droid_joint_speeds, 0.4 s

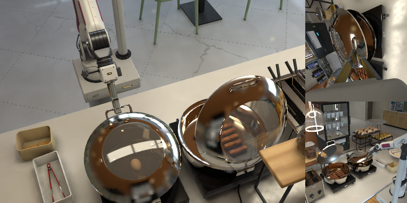R joints 2 -6 121 1 26 87, 511 -13 302, 63 -1 -78, -78 0 -63, 9. Camera 1410 -172 1390, -62 21 -76, 35 94 -2

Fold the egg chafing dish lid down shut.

[0.00, 0.10, 0.20, 0.01, -0.20, -0.02, 1.00]
